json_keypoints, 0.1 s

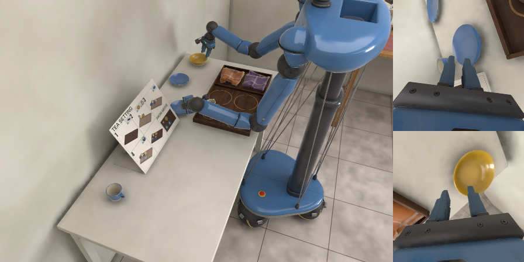R 688 -372 114, 25 -14 -96, 83 -47 29, 38. L 609 157 107, 56 -55 -61, -44 43 -79, 19. Base. Camera 6 1406 1306, 28 -64 -72, -93 -38 -2
{"right": {"points": [657.3, -355.3, 228.4, 663.5, -358.6, 105.2, 711.6, -385.7, 121.8]}, "left": {"points": [541.2, 223.6, 181.3, 600.2, 165.8, 92.1, 617.2, 148.9, 122.9]}, "base": [0.0, 0.0, 0.000]}

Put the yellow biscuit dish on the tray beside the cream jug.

{"right": {"points": [656.9, -356.0, 215.0, 663.0, -359.3, 91.8, 711.1, -386.4, 108.4]}, "left": {"points": [541.5, 223.6, 167.9, 600.5, 165.8, 78.7, 617.5, 148.9, 109.5]}, "base": [0.1, 0.0, 0.000]}
